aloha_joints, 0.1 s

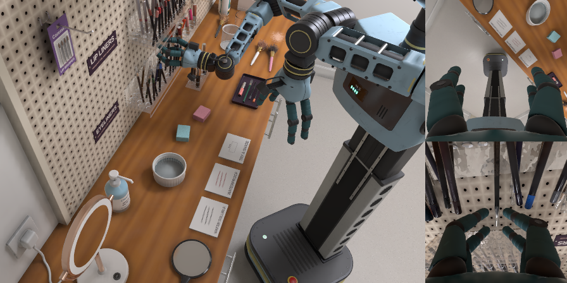R joints -4 83 -28 115 -29 -79 30, 494 -546 268, 70 -71 4, 71 70 7, 22, tips 19 -19 131, 19 19 131, -19 19 131, -19 -19 131. L joints 137 11 -111 87 -44 86 -24, 412 -9 417, 0 0 -100, 0 -100 0, 112, tips 19 66 131, 19 -66 131, -19 -66 131, -19 66 131. Torso joints 859. Camera 874 426 1009, -35 -55 -76, -89 45 9
[2.390, 0.191, -1.934, 1.519, -0.762, 1.493, -0.427, 1.00, 0.019, 0.066, 0.131, 0.019, -0.066, 0.131, -0.019, -0.066, 0.131, -0.019, 0.066, 0.131, -0.068, 1.457, -0.492, 2.010, -0.510, -1.379, 0.530, 0.20, 0.019, -0.019, 0.131, 0.019, 0.019, 0.131, -0.019, 0.019, 0.131, -0.019, -0.019, 0.131, 0.859]

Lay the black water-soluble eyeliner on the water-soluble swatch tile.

[2.390, 0.191, -1.934, 1.519, -0.762, 1.493, -0.427, 1.00, 0.019, 0.066, 0.131, 0.019, -0.066, 0.131, -0.019, -0.066, 0.131, -0.019, 0.066, 0.131, -0.063, 1.441, -0.494, 2.002, -0.519, -1.374, 0.522, 0.14, 0.019, -0.014, 0.131, 0.019, 0.014, 0.131, -0.019, 0.013, 0.131, -0.019, -0.013, 0.131, 0.859]
